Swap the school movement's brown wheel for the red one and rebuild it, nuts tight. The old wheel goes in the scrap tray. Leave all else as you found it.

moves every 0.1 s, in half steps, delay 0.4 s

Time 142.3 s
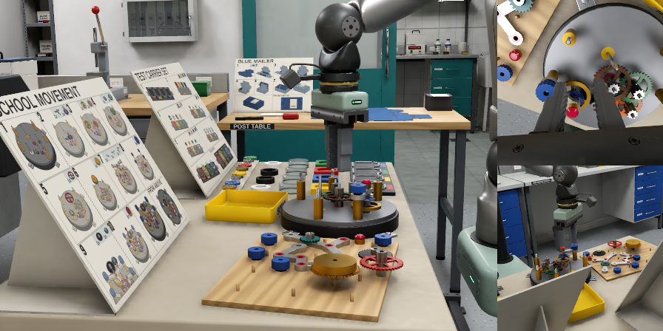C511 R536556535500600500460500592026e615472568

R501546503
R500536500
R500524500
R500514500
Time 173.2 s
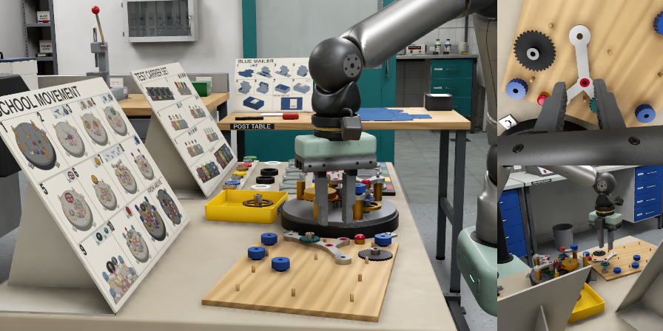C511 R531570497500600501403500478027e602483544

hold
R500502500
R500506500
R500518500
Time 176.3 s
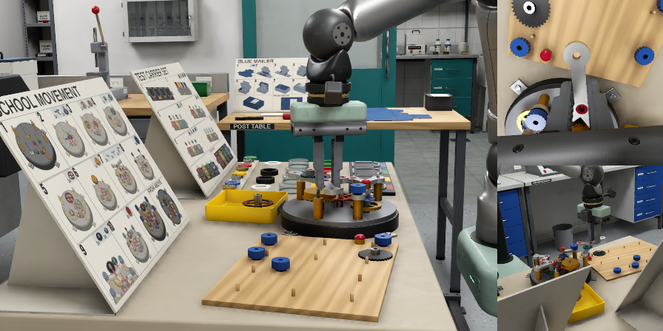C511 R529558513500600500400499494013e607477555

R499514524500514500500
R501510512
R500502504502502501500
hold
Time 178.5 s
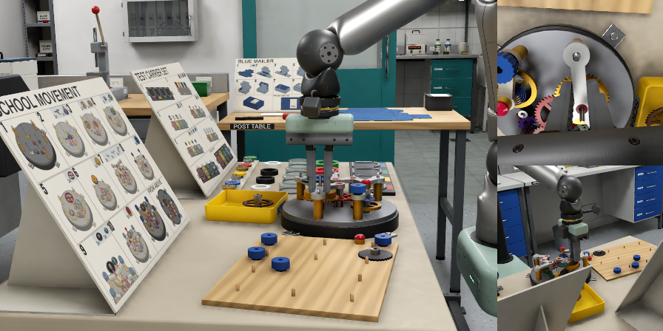C511 R528567535500600500401500515013e608475563

R498478499500506500500
R496472487500516500507
R489476465501532498500
R480486443501540498500e483516455
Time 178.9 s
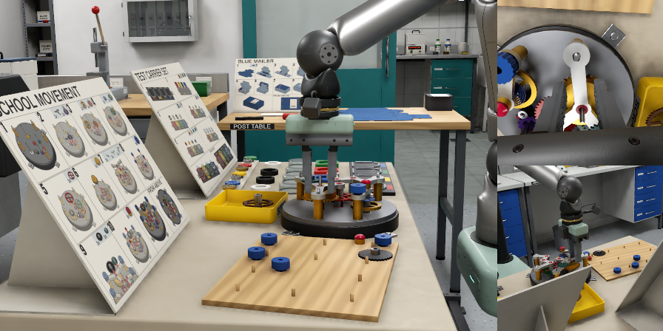C511 R528567535500600500401500515027e608475563

R473494421500542500500e476524438
R469502408500540500500e469532433
R465508406500536500500e465540433
R466514404499534502500e465544433
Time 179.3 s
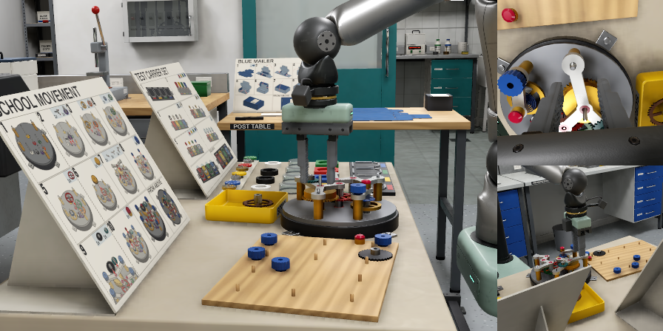C511 R526561529500600500405500532034e608475561

R468518405499534502500e464548434
R469522408498534499500e463554436
R467526407498536499500
R470530415499536502500
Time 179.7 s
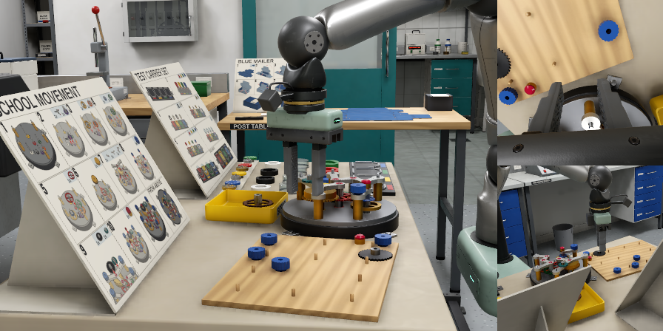C511 R520562509500600501419500558034e601482547

R474536428499538502500
R482536448499536502500
R488532471500530500500
R496520487498520499500
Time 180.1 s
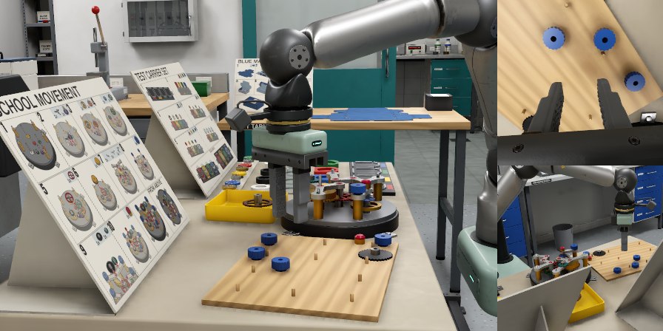C511 R514566491501600500435500576034e593495532

hold
R500500500499502502500
hold
hold
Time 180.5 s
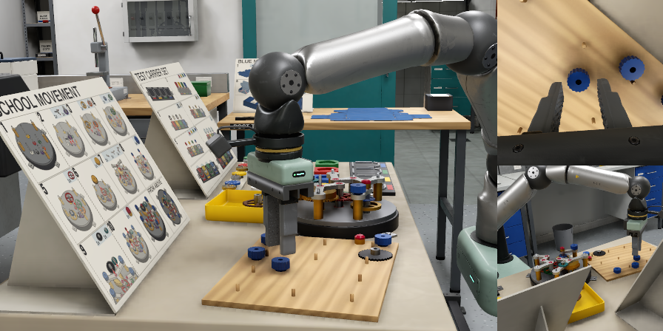C511 R509574479501600501459500591034e587505524

R502502501
R502506501
R502514501
R500522500
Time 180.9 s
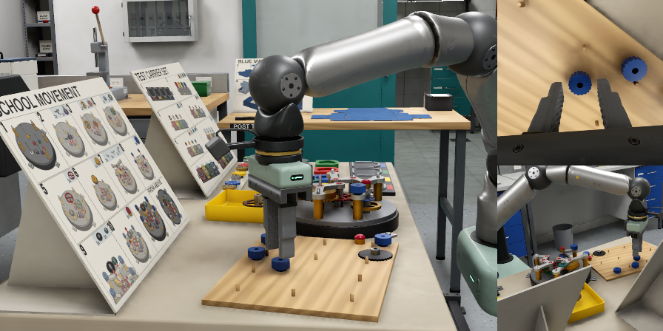C511 R509575478500600500461500592034e587506523

R500520500
R500514500
R500508500
R500506500
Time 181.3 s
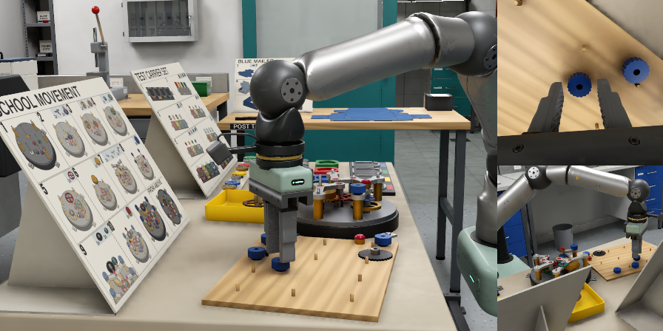C511 R510577479500600500461500592034e587505523

hold
hold
R500500500500500500466
hold
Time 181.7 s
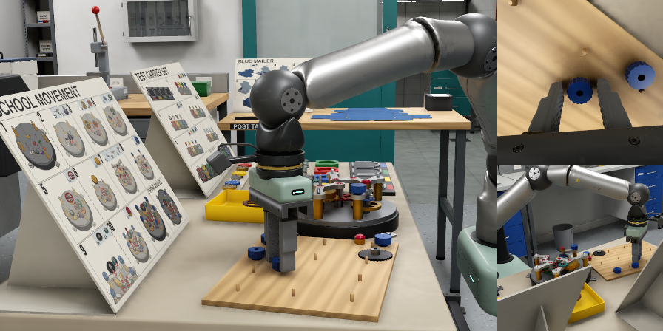C511 R510580479500600500461500592034e587506523

hold
hold
hold
hold
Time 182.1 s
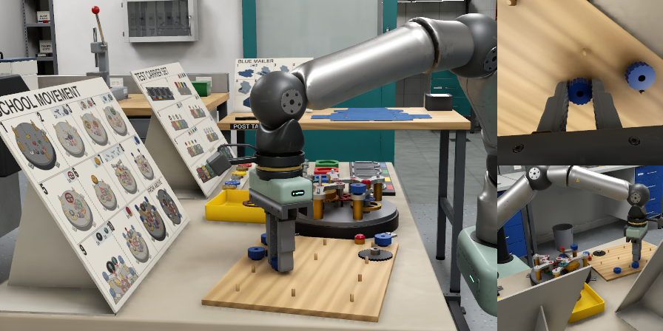C511 R510580479500600500461500592022e587506523

R501480503500476500500
R504460509500450500500
R510446528500424500500e510464530
R517442545500402500500e517450545
R525444565500394500500e523438561
R529450580501392498500e529434571
R535460590501390498500e532436577
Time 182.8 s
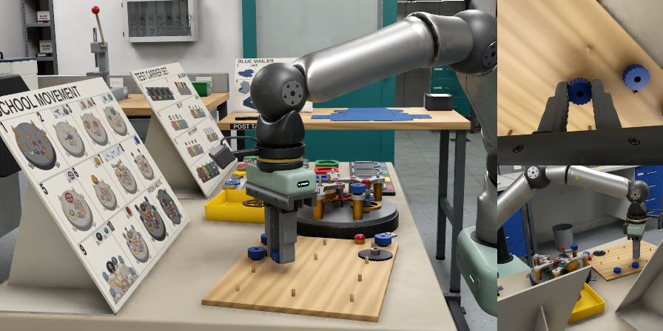C511 R510576480500600500444500583022e587504525

R537468595500390500500e537440582
R537476595502390501500e538448580
R535484590502392501500e534458574
R531494581501392498500e531468563
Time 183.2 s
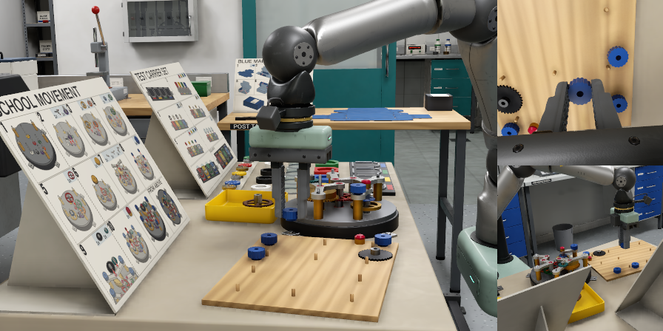C511 R515564493500600500402500520022e592491538

R525502569501392498500
R518512548500394500500
R512516529500406500500
R504512513500444500500
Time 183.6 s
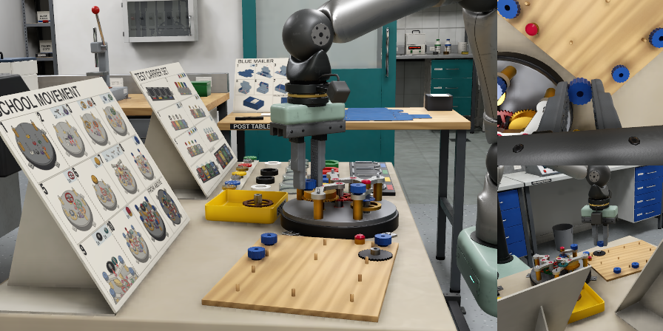C511 R523559514499600500420500440022e600479556

R501504503500482500500
hold
hold
R500504500500500500500
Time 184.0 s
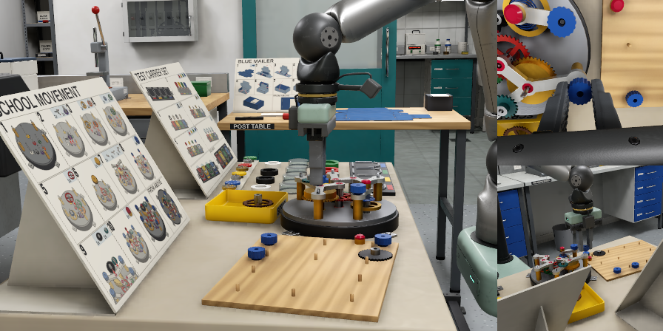C511 R527561525500600500486500401022e604475564

R500510500
R500512500
R500508500500508500500
R500504500500550500500
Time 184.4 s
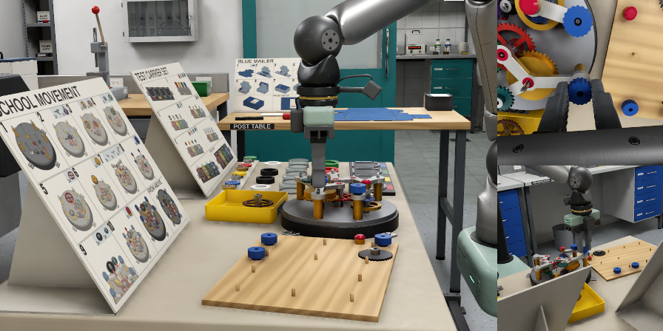C511 R527561526500600500494500400022e604475565

R500502500500594500500
R500502500500614500500e507500486
R500502500500618500500
R500502500500616500500
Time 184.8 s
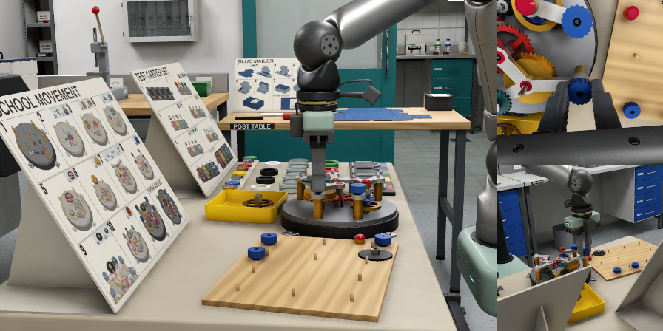C511 R527563526500600500491500400022e603476564

R500502500500618500500
R500502500500618500500
R500502500500618500500e506504483
R500502500500618500500
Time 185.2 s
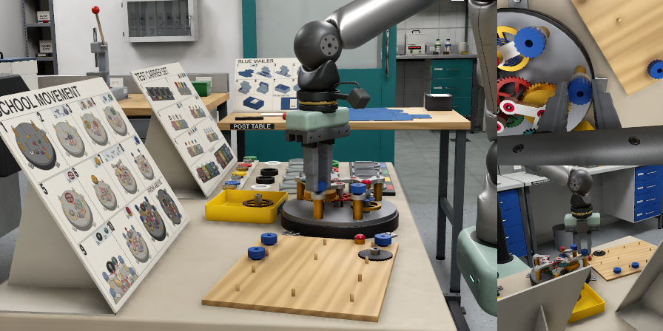C511 R527563526500600500423500436022e605476562

R500502500500618500500
R500502500500618500500
R500502500500616500500
R500502500500616500500e507504477
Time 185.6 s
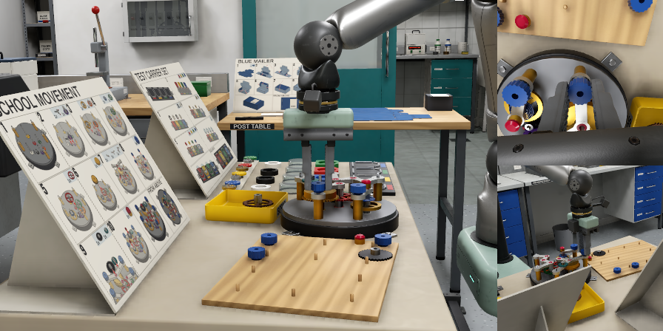C511 R527563526500600500402500521022e606476560

R500502500500618500500
R500502500500618500500
R500502500500618500500
R500500500500618500500e508508475
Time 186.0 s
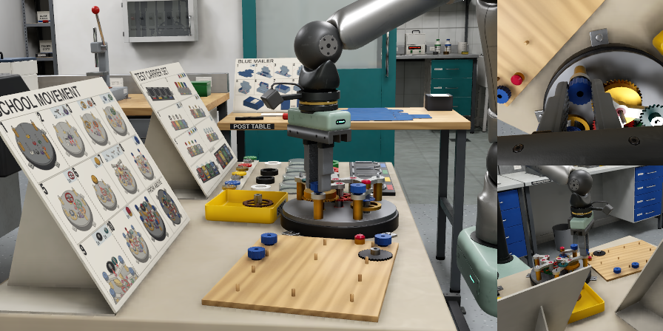C511 R527563526500600500455500590022e607477557

R500500500500616500500
R500500500500616500500
R500500500500618500500e510510467
R500500500500618500500
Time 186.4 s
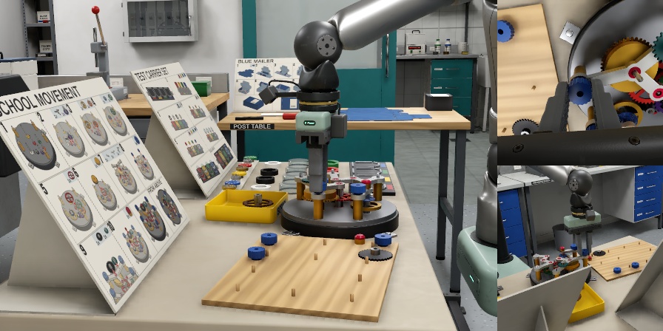C511 R527563525500600500543500590022e609477552

R500500500500616500500
R500500500500616500500e512520459
R500500500500610500500
R500500500500568500500
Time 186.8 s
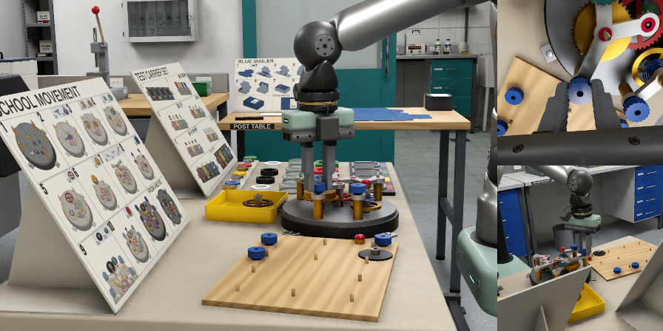C511 R527564525500600500597500523022e611479546

R500500500500522500500
hold
hold
R500500500500450500512
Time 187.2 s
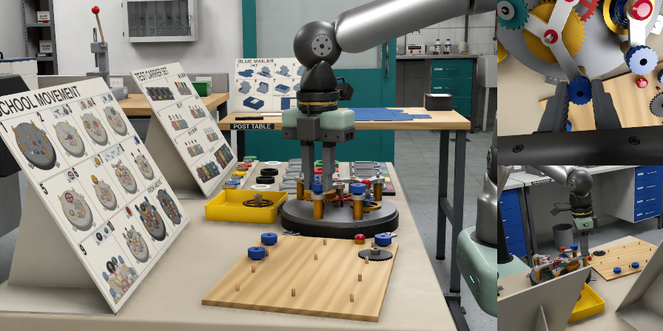C511 R527564525500600500580500440022e614483538

R500500500500400500500
R499500502500384500500
R500500500500384500500
R500500500500382500500e491488531
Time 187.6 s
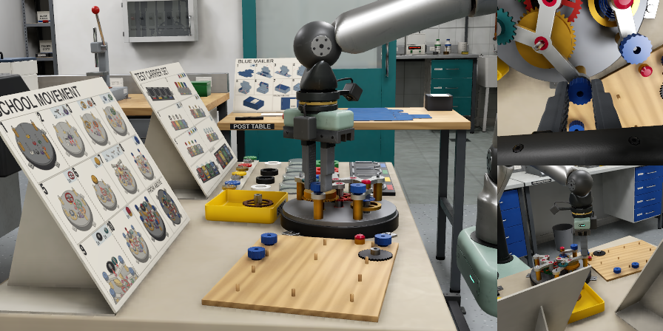C511 R527564525500600500574500433022e614484537

R500500500500382500500
R501500498500384500500
R500500500500384500500
R500500500500382500500
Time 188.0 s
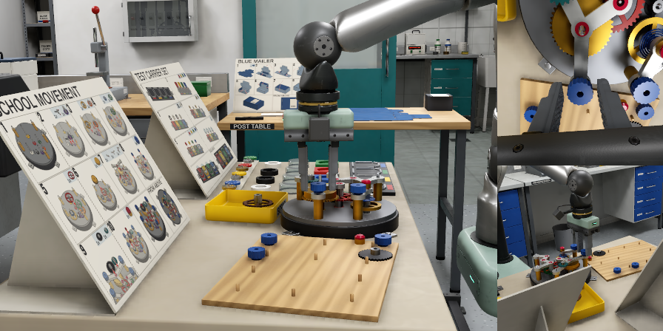C511 R527564526500600500600500508034e611480546

R500500500500382500500e492496516
R500498500501384498500
R500500500501384498500
R499500502500382500500
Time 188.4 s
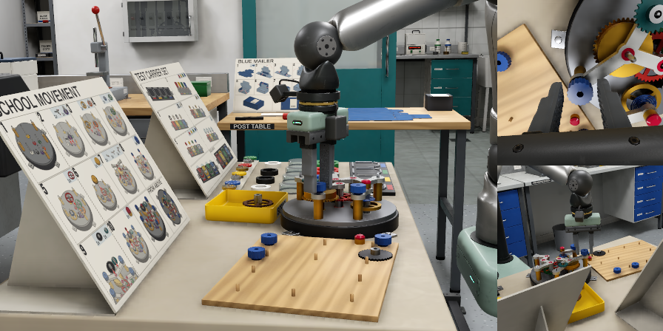C511 R527564525500600500556500583034e609478552

R500500500500382500500
R500500500500384500500
R500500500500384500500e495498509
R500500500500382500500
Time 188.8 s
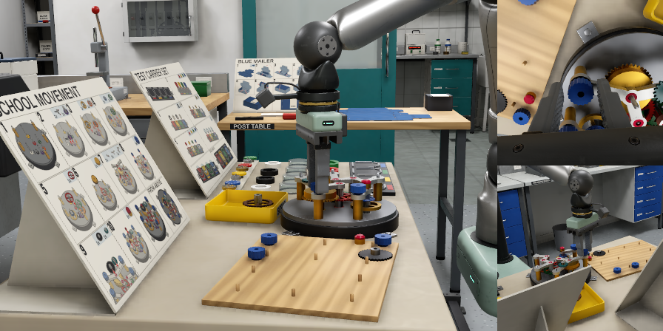C511 R527564525500600500470500595034e607477556

R500500500500382500500
R499500502500384500500
R501500498500384500500
R501500498500382500500
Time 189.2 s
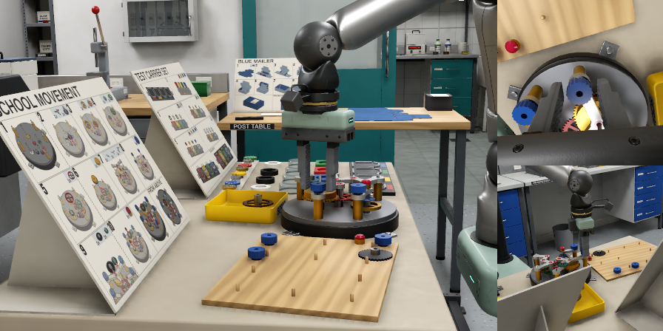C511 R527564526500600500407500536034e606476559

R500500500500382500500e497500505
R499500502500384500500
R501500498500398500466
R500500500500482500500
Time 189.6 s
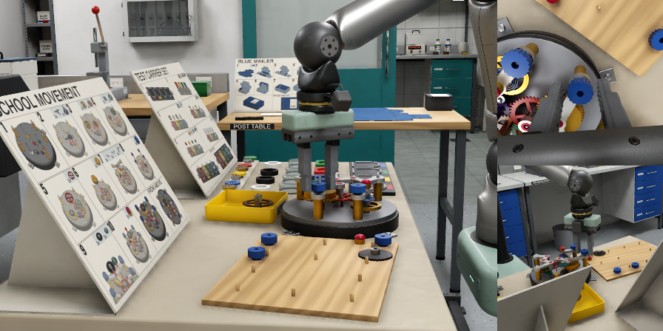C511 R527564526500600500414500449034e604476562

R500500500500572500500
R500500500500610500500
R500500500500618500500
R500500500500618500500e508502484
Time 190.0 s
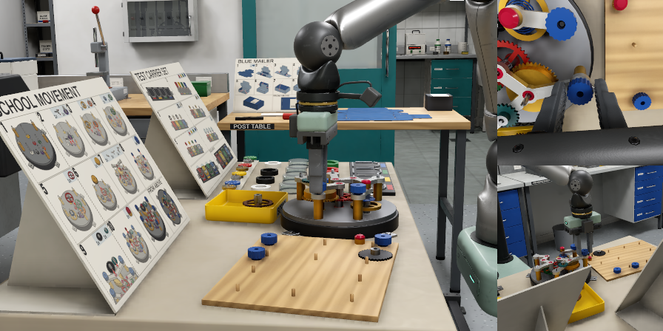C511 R527564526500600500481500402024e604476564

R500500500500618500500
R500500500500616500500
R500500500500616500500
R500500500500618500500
